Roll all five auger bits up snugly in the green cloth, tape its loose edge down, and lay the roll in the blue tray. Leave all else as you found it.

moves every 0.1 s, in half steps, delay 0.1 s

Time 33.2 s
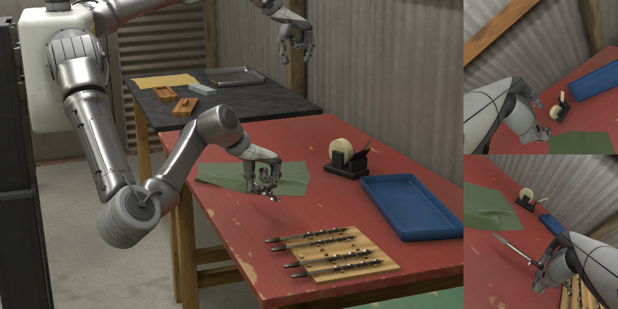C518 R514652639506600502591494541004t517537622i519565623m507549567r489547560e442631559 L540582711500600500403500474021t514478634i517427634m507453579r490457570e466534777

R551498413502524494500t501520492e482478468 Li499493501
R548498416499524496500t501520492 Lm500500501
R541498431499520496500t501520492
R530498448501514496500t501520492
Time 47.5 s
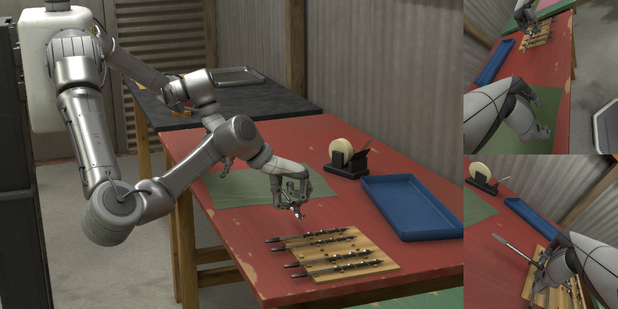C518 R529652615510599502598489519004t517537622i519565623m507549567r489547560e436625550 L481650686477596516422472555026t514478634i517420635m507453580r490457572e448616775

Rt499520492
Rt499520492 L498498501
Rt499520492
R495496517t499520492 L494498519498504499500
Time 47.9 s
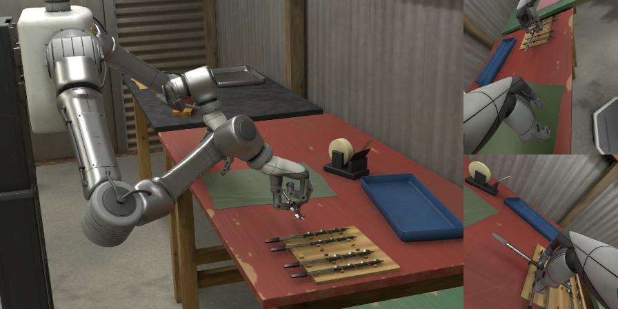C518 R529652615510599502598489519004t517537622i519565623m507549567r489547560e436625550 L481649688476596517422471555026t514478634i517420635m507453580r490457572e448616776

R491498537t499520492 L489500545497510497500
R486498561500502500500t499520492 L484502575493516494500
R482498580t499520492 L480502594492520493500
R482496590t499520492 L479502606492522493500
